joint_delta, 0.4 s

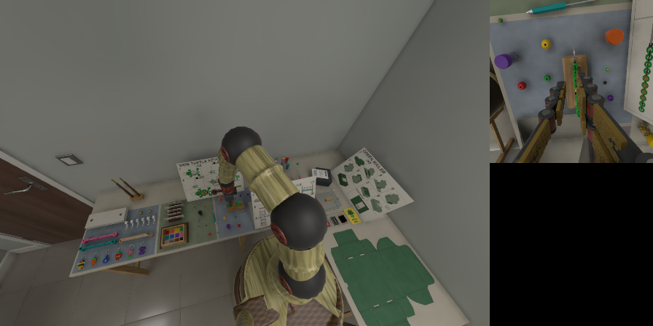R joints -13 23 50 90 -2 17 114, 495 105 123, 0 -1 -100, 99 -16 0, 16. Torso joints 426. Base. Camera 50 166 1110, 58 -20 -79, -33 -94 0

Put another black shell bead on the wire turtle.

R388511495488519507582500 B500500500
